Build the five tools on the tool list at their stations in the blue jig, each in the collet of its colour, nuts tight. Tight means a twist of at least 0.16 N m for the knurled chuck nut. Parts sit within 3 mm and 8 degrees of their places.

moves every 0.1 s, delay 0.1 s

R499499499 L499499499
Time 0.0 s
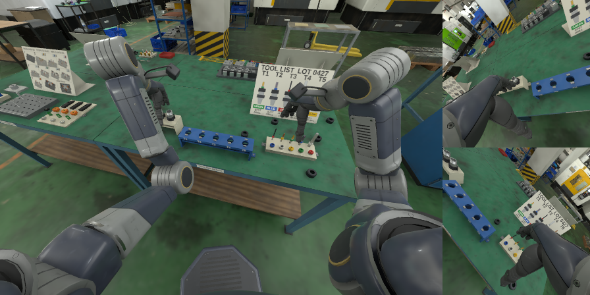C549 R554578342500600500492500600096t515488623i521606624m504606625r487607622l472604602e600587293 L447577359500600500509500400096t515512623i521394624m504394625r487393622l472396602e463593302

R499497499 L499497499
R499492499e500493500 L499492498e500493500
R499485498e500485499 L499485498e500486499
R499478498e499480500 L499479498e500480500
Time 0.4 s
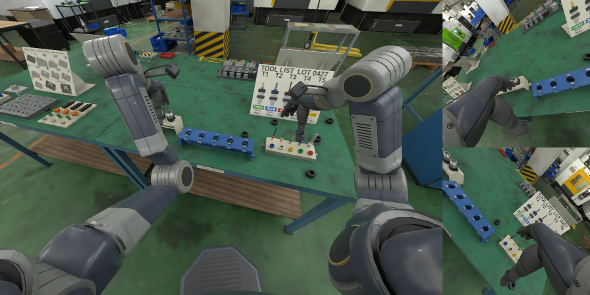C549 R554578342500600500491500600096t515488623i521606624m504606625r487607622l472604602e600588293 L447577359500600500509500400096t515512623i521394624m504394625r487393622l472396602e463593302

R499474498e499476503 L499474498e500476502
R499474499e500476503 L499475499e499476502
R499477499e500478502 L499478499e499478501
R499481499e499481500 L499481499e500481500
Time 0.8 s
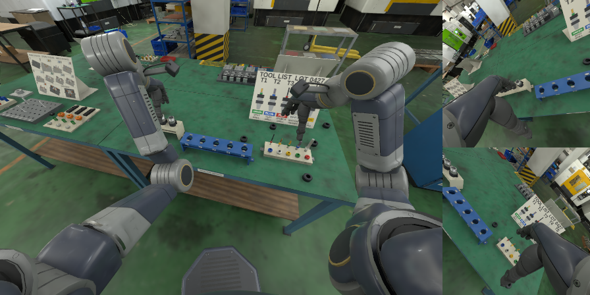C549 R554576342500600500491500600096t515488623i521606624m504606625r487607622l472604602e600587294 L447575359500600500509500400096t515512623i521394624m504394625r487393622l472396602e463592303

R499480498e499481500 L499480499e500481500
R499479498e500480500 L499479498e500480500
R499479498e500480500 L499480498e500480500
R499480499e500481500 L499481498e500481500
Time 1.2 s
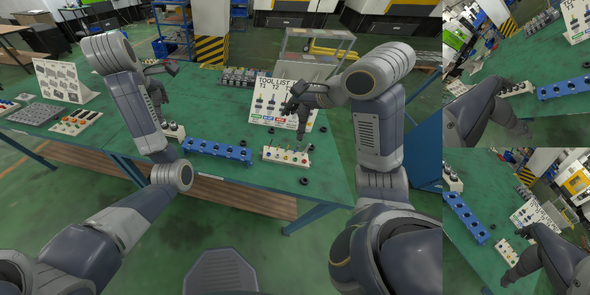C549 R554576342500600500491500600096t515488623i521606624m504606625r487607622l472604602e600587294 L447575359500600500509500400096t515512623i521394624m504394625r487393622l472396602e463592303

R499481499e499482500 L499482499e500482500
R499484499e499484499 L499484499e500484498
R499490498e500489497 L499490499e500489497
R499496498
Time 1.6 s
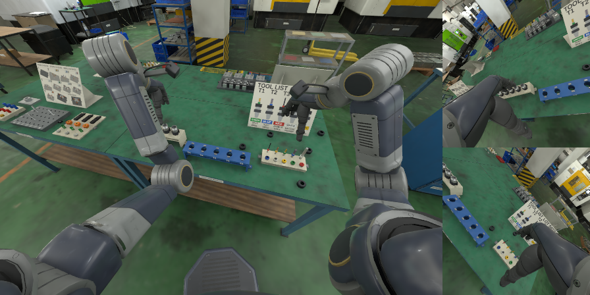C549 R554577342500600500492500600096t515488623i521606624m504606625r487607622l472604602e600587294 L447577359500600500509500400096t515512623i521394624m504394625r487393622l472396602e463593302

hold
hold
hold
hold
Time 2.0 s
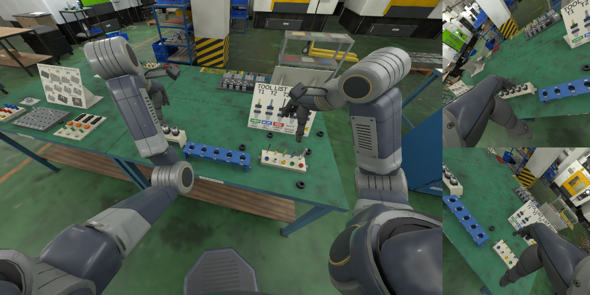C549 R554578342500600500492500600096t515488623i521606624m504606625r487607622l472604602e600587293 L447577359500600500509500400096t515512623i521394624m504394625r487393622l472396602e463593302

B501501499
B506506495
B513514488
B521522481
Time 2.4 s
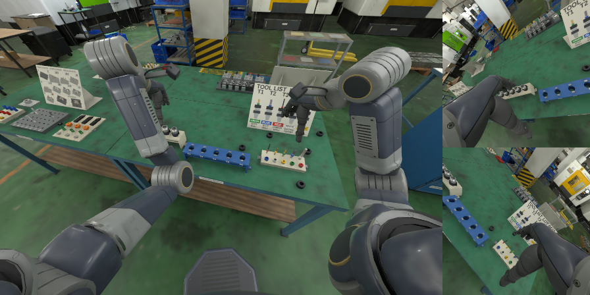C549 R554578342499600500492500600096t515488623i521606624m504606625r487607622l472604602e599587294 L446577359500600500509500400096t515512623i521394624m504394625r487393622l472396602e462593302

B528529475
B535535470
L497500500 B540540466
B543543463
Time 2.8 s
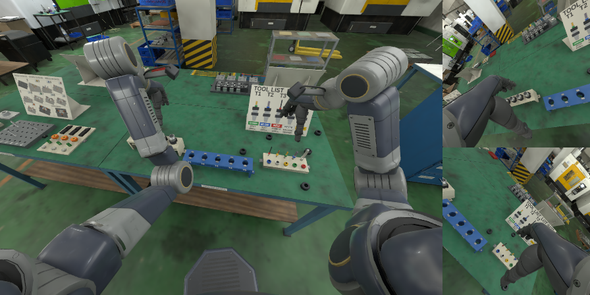C549 R554578342500600500491500600096t515488623i521606624m504606625r487607622l472604602e601587294 L446577360500600500509500400096t515512623i521394624m504394625r487393622l472396602e464593300

B544544461
B545544460
B545544461
B542542463
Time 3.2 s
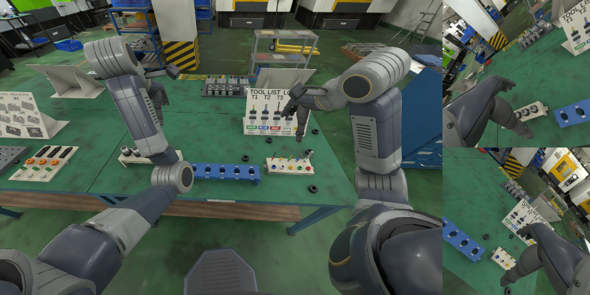C549 R554578342500600500491500600096t515488623i521606624m504606625r487607622l472604602e602587293 L447577359500600500509500400096t515512623i521394624m504394625r487393622l472396602e465593300

B538538467
B533534471
B527528476
B520520482
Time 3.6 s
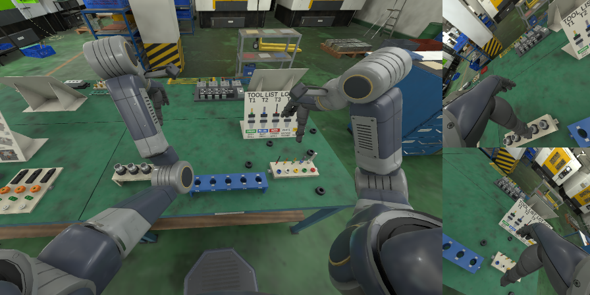C549 R555578341500600500491500600096t515488623i521606624m504606625r487607622l472604602e602587292 L447577359500600500509500400096t515512623i521394624m504394625r487393622l472396602e465592299

B512513489
B505505495
hold
hold
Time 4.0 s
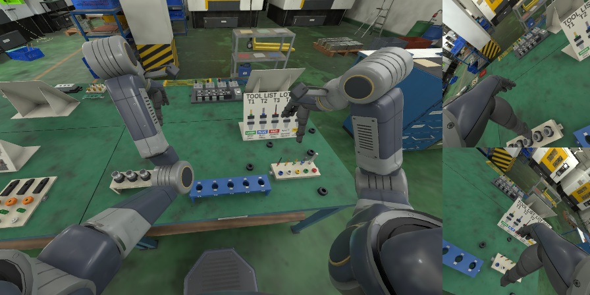C549 R555578341500600500492500600096t515488623i521606624m504606625r487607622l472604602e601587292 L447577358500600500509500400096t515512623i521394624m504394625r487393622l472396602e464592301

hold
hold
hold
hold
